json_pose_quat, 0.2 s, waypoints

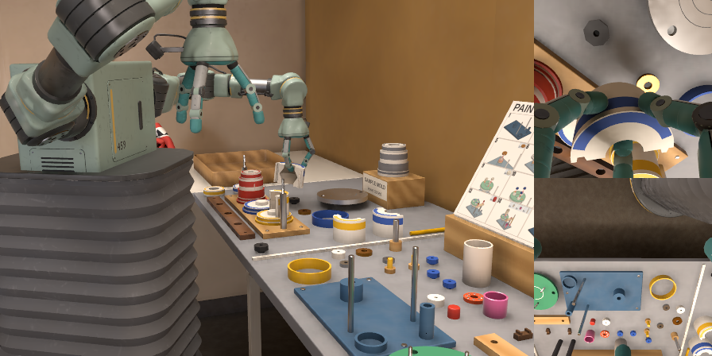R 342 -170 370, 0 0 -100, 0 100 0, 142, tips 0 -82 147, 71 41 147, -71 41 147. L 344 614 137, 3 -4 -100, 98 22 3, 32, tips 0 24 145, 20 -12 146, -21 -12 146. Base. Camera 646 -1087 473, -22 95 -21, 98 22 -2
{"right": {"position": [0.342, -0.170, 0.370], "rotation": [0.001, 0.000, -1.000, 0.000], "gripper": 0.142, "thumb": [0.000, -0.082, 0.147], "index": [0.071, 0.041, 0.147], "middle": [-0.071, 0.041, 0.147]}, "left": {"position": [0.344, 0.614, 0.137], "rotation": [0.025, 0.626, 0.779, -0.003], "gripper": 0.032, "thumb": [0.000, 0.024, 0.145], "index": [0.020, -0.012, 0.146], "middle": [-0.021, -0.012, 0.146]}, "base": [0.000, 0.000, 0.000]}

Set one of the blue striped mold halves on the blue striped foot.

{"right": {"position": [0.342, -0.171, 0.370]}, "left": {"position": [0.303, 0.562, 0.134], "rotation": [0.083, 0.833, 0.547, 0.004], "gripper": 0.018, "thumb": [-0.001, 0.016, 0.142], "index": [0.007, -0.006, 0.141], "middle": [-0.005, -0.004, 0.139]}, "base": [0.000, 0.000, 0.001]}
